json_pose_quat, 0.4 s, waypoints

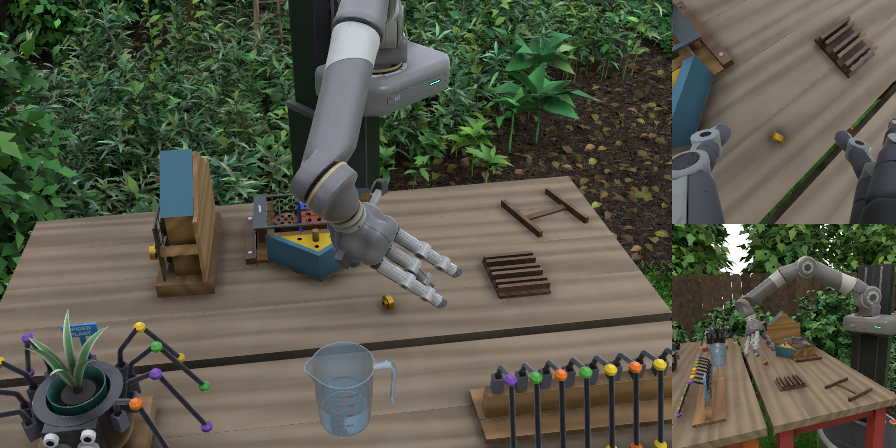R 505 -391 89, -1 50 -87, 97 20 11, 136, tips 0 -81 176, 30 125 157, 0 78 178, -30 125 157. Base. Camera 1219 -1091 863, -64 53 -56, 65 76 -4
{"arm": {"position": [0.505, -0.391, 0.089], "rotation": [0.164, -0.600, -0.757, -0.201], "gripper": 0.136, "thumb": [0.000, -0.081, 0.176], "index": [0.030, 0.125, 0.157], "middle": [0.000, 0.078, 0.178], "ring": [-0.030, 0.125, 0.157]}, "base": [0.000, 0.000, 0.000]}

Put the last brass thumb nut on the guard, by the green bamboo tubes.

{"arm": {"position": [0.504, -0.393, 0.085], "rotation": [0.131, -0.508, -0.836, -0.164], "gripper": 0.108, "thumb": [0.000, -0.070, 0.176], "middle": [0.000, 0.059, 0.178], "ring": [-0.030, 0.126, 0.156]}}
